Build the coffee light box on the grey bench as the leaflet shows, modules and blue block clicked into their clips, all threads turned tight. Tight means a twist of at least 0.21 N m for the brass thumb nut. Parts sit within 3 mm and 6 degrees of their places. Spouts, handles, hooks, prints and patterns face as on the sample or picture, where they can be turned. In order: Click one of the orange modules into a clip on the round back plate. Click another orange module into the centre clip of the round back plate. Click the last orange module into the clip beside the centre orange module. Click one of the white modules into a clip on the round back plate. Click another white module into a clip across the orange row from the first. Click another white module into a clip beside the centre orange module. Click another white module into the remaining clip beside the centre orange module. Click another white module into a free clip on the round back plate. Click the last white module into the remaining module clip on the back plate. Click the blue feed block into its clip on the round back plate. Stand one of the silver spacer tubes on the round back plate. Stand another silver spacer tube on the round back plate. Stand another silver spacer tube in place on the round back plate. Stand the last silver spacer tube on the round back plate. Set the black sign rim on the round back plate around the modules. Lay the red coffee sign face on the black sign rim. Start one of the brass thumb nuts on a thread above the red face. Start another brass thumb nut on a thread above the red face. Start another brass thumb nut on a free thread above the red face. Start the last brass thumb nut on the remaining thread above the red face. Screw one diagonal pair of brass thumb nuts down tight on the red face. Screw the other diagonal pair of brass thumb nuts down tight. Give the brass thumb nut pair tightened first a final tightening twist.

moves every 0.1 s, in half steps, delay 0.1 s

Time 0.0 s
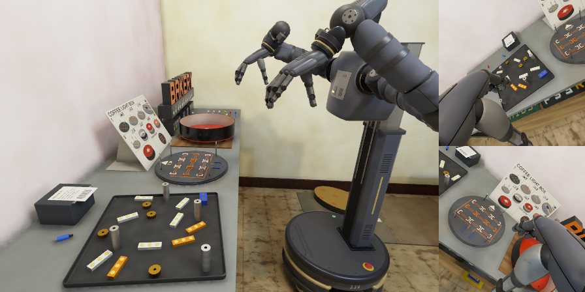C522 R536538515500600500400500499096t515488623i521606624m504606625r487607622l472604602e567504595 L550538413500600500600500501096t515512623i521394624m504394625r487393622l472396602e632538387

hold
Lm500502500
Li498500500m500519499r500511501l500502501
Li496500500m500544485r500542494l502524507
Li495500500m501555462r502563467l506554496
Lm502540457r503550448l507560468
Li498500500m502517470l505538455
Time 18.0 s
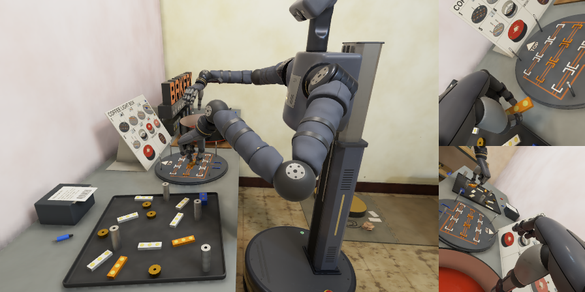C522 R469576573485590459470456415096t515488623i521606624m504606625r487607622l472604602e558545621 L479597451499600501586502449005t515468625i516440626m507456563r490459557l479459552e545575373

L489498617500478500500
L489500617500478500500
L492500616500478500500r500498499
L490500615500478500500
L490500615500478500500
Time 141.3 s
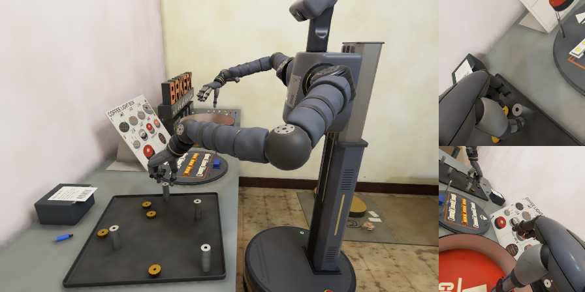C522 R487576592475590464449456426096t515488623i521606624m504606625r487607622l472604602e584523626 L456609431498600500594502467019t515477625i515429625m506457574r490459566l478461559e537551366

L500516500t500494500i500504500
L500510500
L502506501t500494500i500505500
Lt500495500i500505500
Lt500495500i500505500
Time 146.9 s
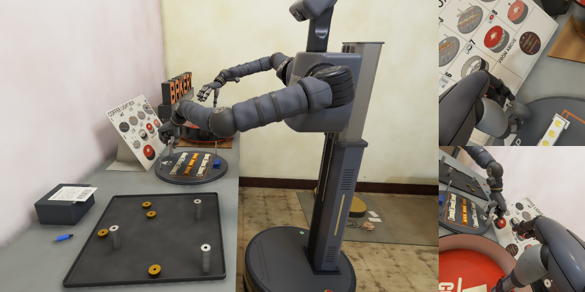C522 R487576592475590464449456426096t515488623i521606624m504606625r487607622l472604602e584523626 L445610517495600502582505443018t515476624i515430625m507457569r490459561l478460555e505557431

L503460492r500500502
L508438481m500500502r500500502l501500502e491464470
L516442451
L529468416r500500501l501500502
L536490393r500501501
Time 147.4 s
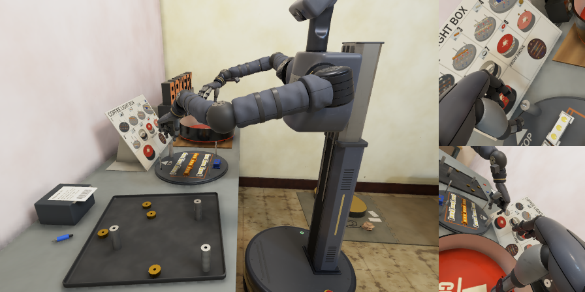C522 R487576592475590464449456426096t515488623i521606624m504606625r487607622l472604602e584523626 L447598512495600502582505443019t515477624i515429625m506457574r490459565l478460558e504551423

L540498386500500497500
L541502387e537498392
L540502389l500501501e545492395
L541502387e554490397
L540502386500500497500
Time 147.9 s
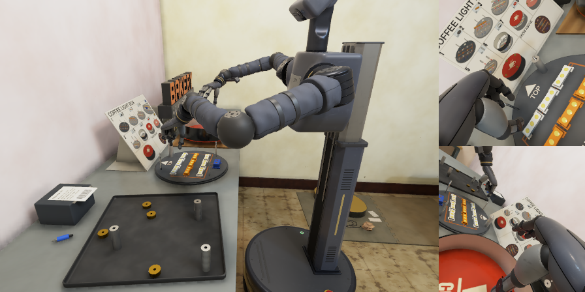C522 R487576592475590464449456426096t515488623i521606624m504606625r487607622l472604602e584523626 L458597482496600502582505443019t515477624i515429625m506457574r490460566l479461559e513551393

L540502386
L538500387
L540500389498500499500
L540500389
L540500389500500497500e592468433
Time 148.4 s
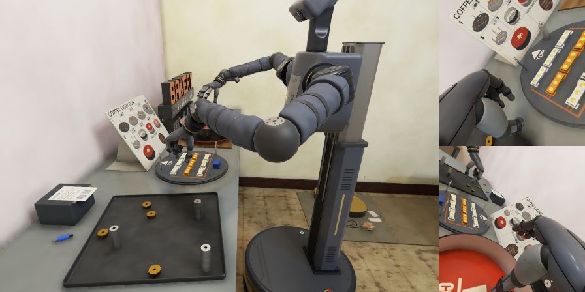C522 R487576592475590464449456426096t515488623i521606624m504606625r487607622l472604602e584523626 L469597450496600502582504444019t515477624i515429625m506457574r490460566l478461560e534548367

L540500389500500497500e592460443
L540500389
L539500390
L535512398500500497500
L530528414
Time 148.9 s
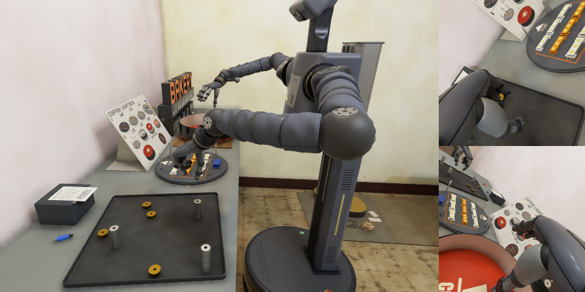C522 R487576592475590464449456426096t515488623i521606624m504606625r487607622l472604602e584523626 L480597419497600501582503444019t515477624i515429625m506457574r490460566l478461560e561539352

L519536441
L508534473
L502524494
L500512500
hold
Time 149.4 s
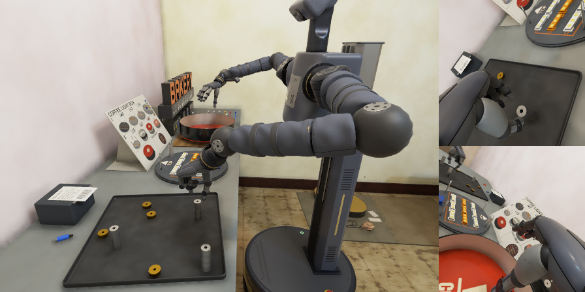C522 R487576592475590464449456426096t515488623i521606624m504606625r487607622l472604602e584523626 L485605406499600502583502444019t515477624i515429625m506457574r490460566l478461560e570536350

hold
L500508500
L500520500
L500524500498500499500
L500522500
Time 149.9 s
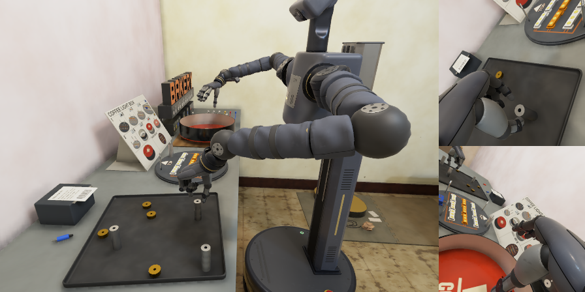C522 R487576592475590464449456426096t515488623i521606624m504606625r487607622l472604602e584523626 L485607406498600501582502443019t515477624i515429625m506457574r490460566l478461560e570537350

L500520500
L500516500t501496500i500504500
L500510500i500505500
L500506500t500496500i500505500
Lt500496500i500505500
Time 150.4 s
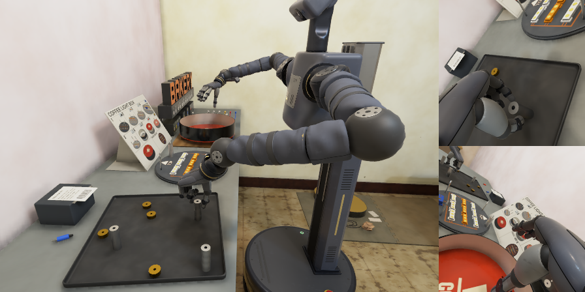C522 R487576592475590464449456426096t515488623i521606624m504606625r487607622l472604602e584523626 L485612406499600501583501444015t515474624i515432625m506457574r490460566l478461560e568539350

Li500505500
Lt500496500i500505500
Lt500501500i500501500
L500498500t500496499i500505498m500500499r500499499l500499499
L500488500t501491498i501509497m500500497r500500497l501500497
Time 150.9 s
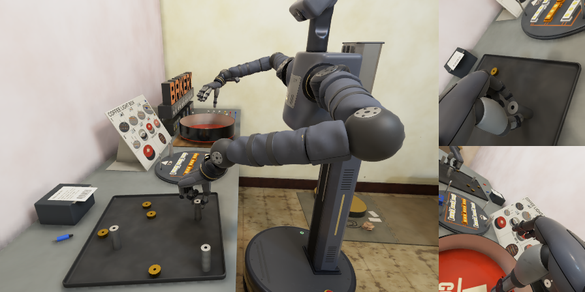C522 R487576592475590464449456426096t515488623i521606624m504606625r487607622l472604602e584523626 L485612406499600501582501443010t515471625i515437626m506456574r490460566l478461560e568539350

L500472500t501490497i501509497l501499497
L500446500t501489497i501509498m500500497r500500497
L500424503m500500497r500500497l501499497
L501406511500502500500m500500497r500500497
L504402527500504500500t501489497i502511496m500500497r500500497l500500498
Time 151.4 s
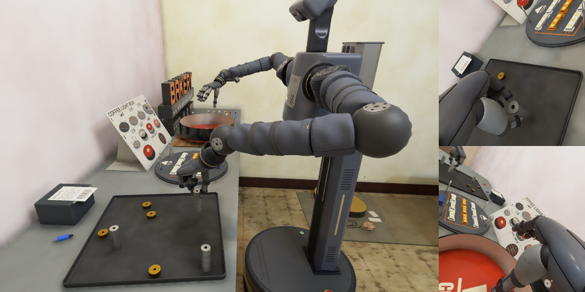C522 R487576592475590464449456426096t515488623i521606624m504606625r487607622l472604602e584523626 L485601406499600501583501444007t515470624i515438625m506456570r490460562l479460556e571536350

L508430560500508500500m500500497r500499497l500500498
L509466594500514500500m500500497l500500498
L510488610500516500500i501510497m500500497r500499498l500499498e434514516
L512498614500516500500e422512525
L514500614500516500500t502491498i501508498m500499497r500499498l500499499
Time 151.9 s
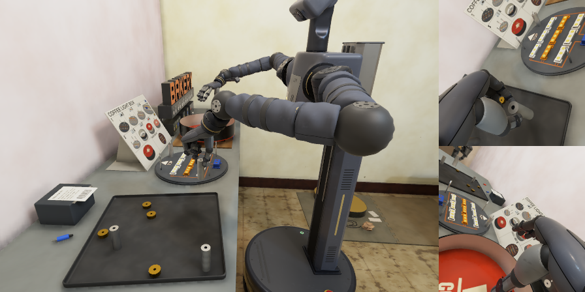C522 R487576592475590464449456426096t515488623i521606624m504606625r487607622l472604602e584523626 L487586425499600501577501436007t515470624i516439625m506456566r490459558l479460553e562536352

L514500614500514500500t502495499i501505499m500499498
L513500612502514501500t501496499i500504499m500500501r500499500
L513500612503516500500r500499501l501500501
L513500612500516500500m500501503r500500502l501501502
L513500612500514500500
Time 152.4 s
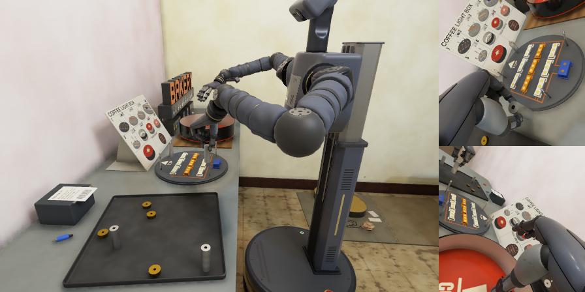C522 R487576592475590464449456426096t515488623i521606624m504606625r487607622l472604602e584523626 L491586457499600501566502425008t515470624i515438625m507456564r490458557l478459552e538542363

L514498614500514500500
L514498614500516500500e423508590
L513500612502516501500e432504595
L513500612502516501500i501505499
L514498611500516500500t500494498i501506498
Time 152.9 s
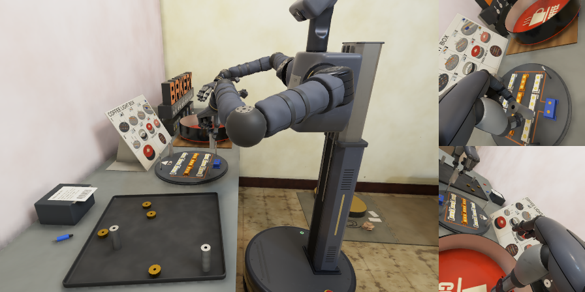C522 R487576592475590464449456426096t515488623i521606624m504606625r487607622l472604602e584523626 L494586488499600501555501416008t515470624i515438625m507456566r490458559l479460553e515546387

L514498608500514500500t500492498i501508498m500499499r499499499l500499499
L512500594502512501500t501491498i501509497m500499498r499499498
L508504573502510501500t501490498i501509497m500499498l500499498
L504512539t502489498i502511497m500500498r500499498
L503520510t501491498i501508498
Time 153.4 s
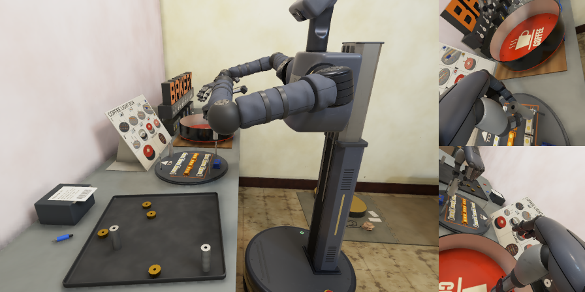C522 R487576592475590464449456426096t515488623i521606624m504606625r487607622l472604602e584523626 L497586516499600501544501410008t515470624i515439625m507455564r490458557l478459552e505548413

L501514498t502492498i501507498m500500499
Lt501496499i500504499
Lm500500502r500501501l500501501
L500500500r500501502l500501502
Lm500501503r500501502
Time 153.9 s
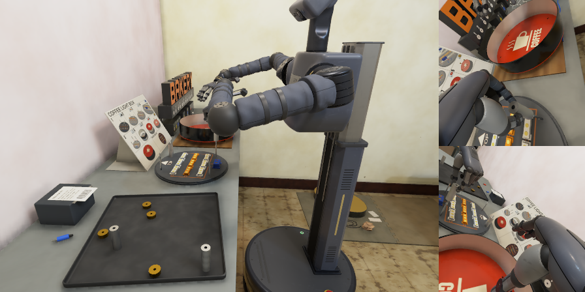C522 R487576592475590464449456426096t515488623i521606624m504606625r487607622l472604602e584523626 L497589517499600501543501410008t515470624i515438625m507455563r490457556l478459551e505550414

L497504498502500497500
L497508498505500494500
L497512498
L498516499e501500496
L500524500e502508497
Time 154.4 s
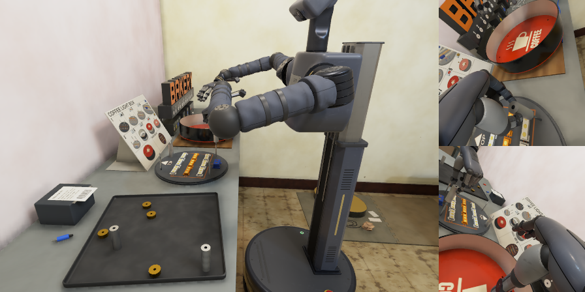C522 R487576592475590464449456426096t515488623i521606624m504606625r487607622l472604602e584523626 L497591517502600503543502410008t515470624i515438626m507456566r490458558l478459553e506552413

L500534500e507522498
L500548500e508526499
L500554500
L501552498
L501546498
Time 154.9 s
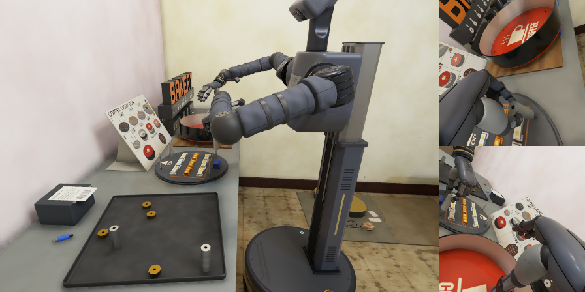C522 R487576592475590464449456426096t515488623i521606624m504606625r487607622l472604602e584523626 L497602517502600503543502410008t515470624i515438626m507456566r490458558l478459553e507557413

L500534500
L500522500t501497499i501504499r500500501
Lt500499500i500501500r500500501
L500500500t500501500i500499500r500500499
Lt500502500i500497500r500500499
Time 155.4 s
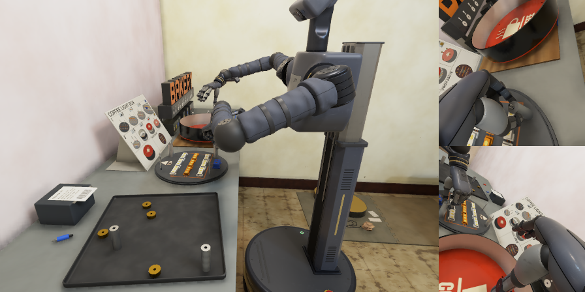C522 R487576592475590464449456426096t515488623i521606624m504606625r487607622l472604602e584523626 L497610517501600503543502410008t515471624i515438626m507456566r490458559l478459553e509561413

Lt500503500i500496500
Lt500504500i500495500
Lt500504500i500494500m500500502r500501503l500500502
Lt500503500m500499504r500501504l500500503
Lm500500506r500500504l501501505
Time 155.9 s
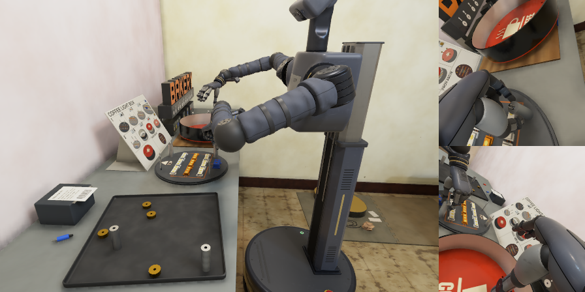C522 R487576592475590464449456426096t515488623i521606624m504606625r487607622l472604602e584523626 L497610517501600503543502410016t515475624i515432626m507456567r490459559l478459554e509561413

L500492500m500500505r500499503l501502503
L500478500r500500502l501501503
L498458493500498500500m499500502r500500502
L492438481500496500500
L479444453500488500500r500500502
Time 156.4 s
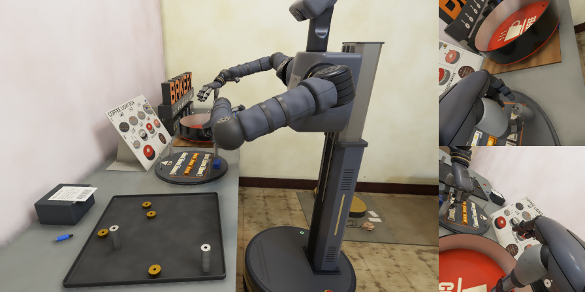C522 R487576592475590464449456426096t515488623i521606624m504606625r487607622l472604602e584523626 L497605517501600503544502410019t515477624i516429626m506456573r490459564l479461559e508559412

L464470417500478500500r500501501e514474427
L454490397500474500500i499501500r500501501
L452498393500472500500
L452502393499472502500
L452500393497472500500
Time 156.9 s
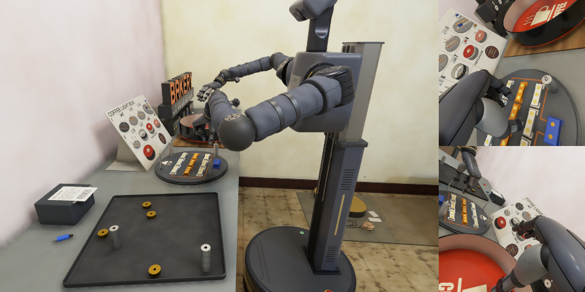C522 R487576591475590464449456426096t515488623i521606624m504606625r487607622l472604602e584523626 L487597495500600504561503421019t515477624i515429626m506456574r490460566l479461559e514553394

L454500394498472499500e543482430
L452500393500472500500
L452500393499472502500
L452500393497472500500
L451500395498472499500
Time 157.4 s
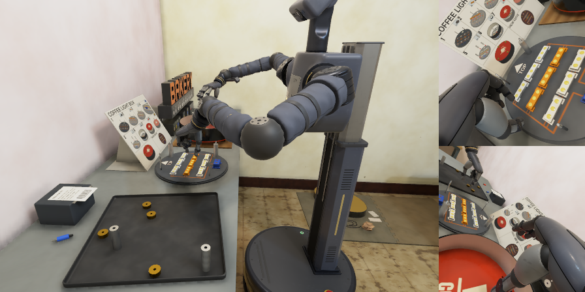C522 R487576592475590464449456426096t515488623i521606624m504606625r487607622l472604602e584523626 L474597465499600503580503440019t515477624i515429626m506456574r490460566l479461559e526550375

L451500395500470500500
L454502394499472502500e536482467
L452500393499472502500
L452498393500472500500
L453500396498472499500
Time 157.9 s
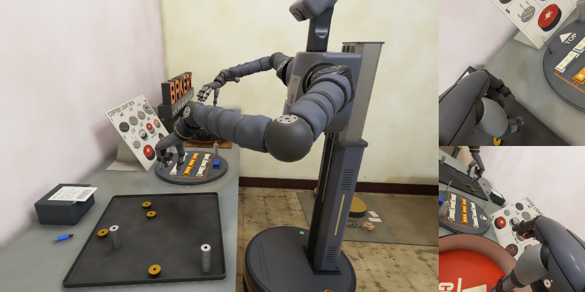C522 R487576592475590464449456426096t515488623i521606624m504606625r487607622l472604602e584523626 L462597438498600502592502461019t515477624i515429626m506456574r490460566l479461559e537546364

L451500395497472500500
L452500393499472502500
L454500394500472500500
L452500393500470500500e498490499
L451500395497470500500
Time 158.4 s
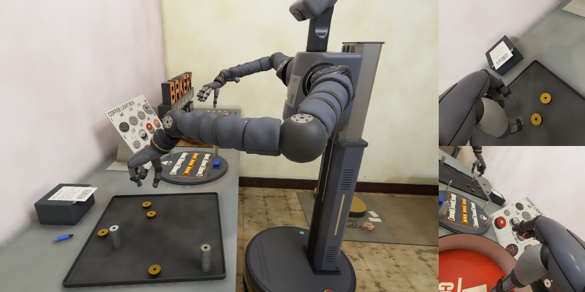C522 R487576592475590464449456426096t515488623i521606624m504606625r487607622l472604602e584523626 L447597405499600501600502490019t515477624i515429626m506456574r490460566l479461559e542545361

L453500396497472500500
L457512407499476502500
L466528424499480502500
L477538451497486500500
L489534478
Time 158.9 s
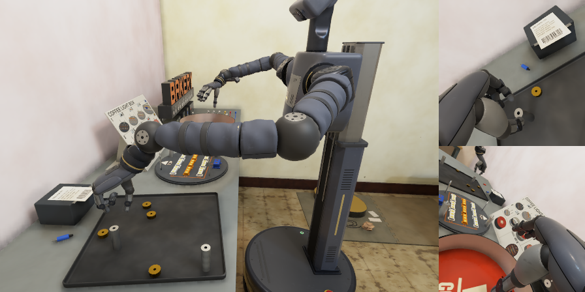C522 R487576592475590464449456426096t515488623i521606624m504606625r487607622l472604602e584523626 L435600378498600500599502515019t515477624i515429626m506456574r490460566l479461559e538545364

L498522496500498500500
hold
hold
L500500500
hold
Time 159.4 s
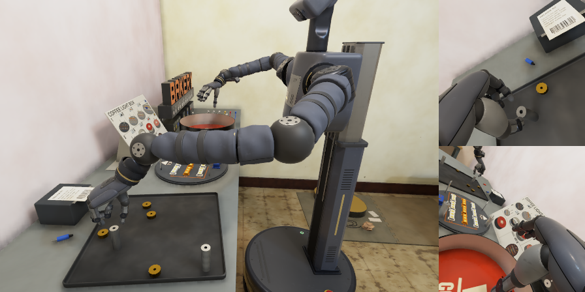C522 R487576592475590464449456426096t515488623i521606624m504606625r487607622l472604602e584523626 L434605375499600500598501518019t515477624i515429626m506456574r490460566l479461559e537547365

L500508500
L502518501
L502524501499500502500
L502524501
L502522501
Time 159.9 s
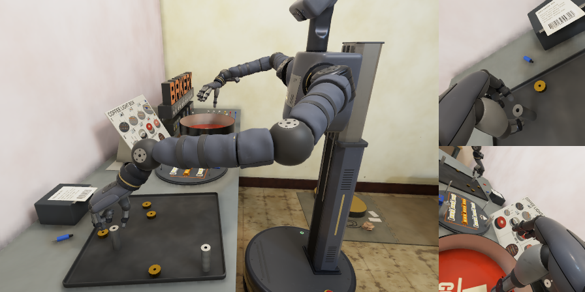C522 R487576592475590464449456426096t515488623i521606624m504606625r487607622l472604602e584523626 L434609375498600499598502518019t515477624i515429626m506456574r490460566l479461559e537548365

L500518500t500499500i500502500
L500512500t500495500i500506500
L501506498i500506500
L501502498t500495500i500507500
Lt500496500i501507500
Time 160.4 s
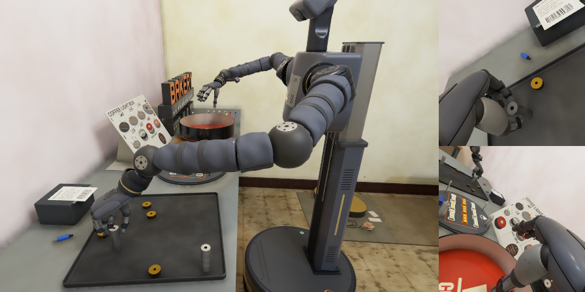C522 R487576592475590464449456426096t515488623i521606624m504606625r487607622l472604602e584523626 L434613375498600499598502518012t515472624i515435626m506456574r490460566l479461559e537550366

L500500500t500496500i501507500
Lt500499500i500504499
Lt501494498i501507497m500500499r500500499l500500499
L500492500t501489496i501510496m501500497r500500497l500500497
L500478500t502487496i502510496l501500497e501486496
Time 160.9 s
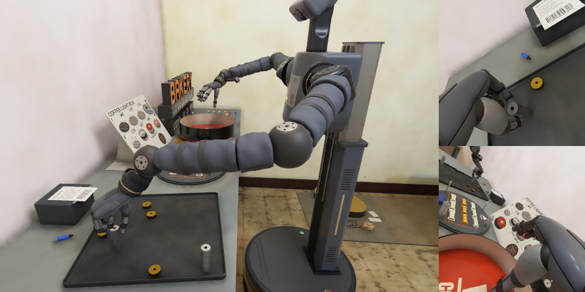C522 R487576592475590464449456426096t515488623i521606624m504606625r487607622l472604602e584523626 L434612375498600499598502518009t515471625i516440625m506456574r490460565l479461559e537550366

L500452500i501510497m500500497r500500497e502474491
L500426500i502511497m500500497r500500497l501499498
L501406511500502500500m500500497l500500498
L503396528500506500500m500500497r500500497l500500498
L504420559500512500500m500500497r500500497l500500498
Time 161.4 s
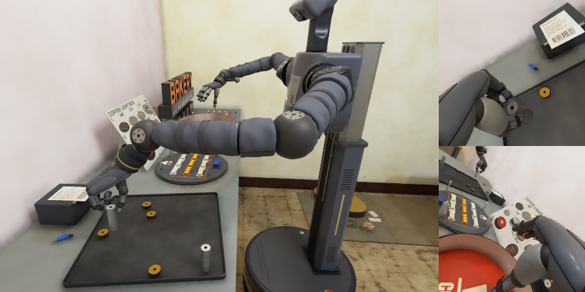C522 R487576592475590464449456426096t515488623i521606624m504606625r487607622l472604602e584523626 L434594377498600499599502517008t515470624i516440626m507456569r490460561l479460555e538544364

L505460596501520498500
L505488616501524498500m500500497r500499498l500499498e478494515
L507498620500526500500
L508500619500526500500m500500497r500499498
L509500620500526500500
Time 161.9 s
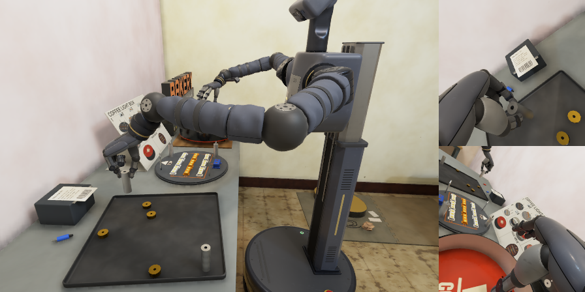C522 R487576592475590464449456426096t515488623i521606624m504606625r487607622l472604602e584523626 L436586405498600500600502496008t515470624i516440626m507456565r491459558l479459552e534540366

L507500620500526500500m500499498r499499499l500499499
L507500620501524498500
L508500619501524498500e458500543
L508500619502526501500r500498499
L508498619502526501500
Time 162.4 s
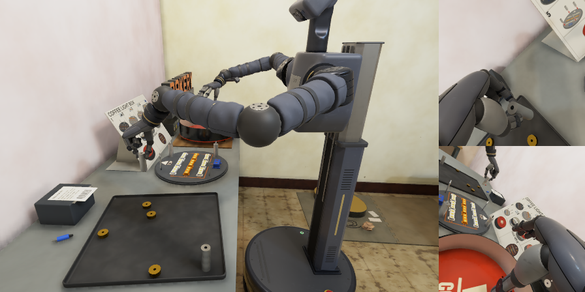C522 R487576592475590464449456426096t515488623i521606624m504606625r487607622l472604602e584523626 L438586439498600500596502472008t515470624i516440626m507455562r490458556l478458551e523542376

L508500619500526500500
L508500619500524500500
L508498619500524500500e460500570
L507498610500524500500e466494565
L505500593502520501500
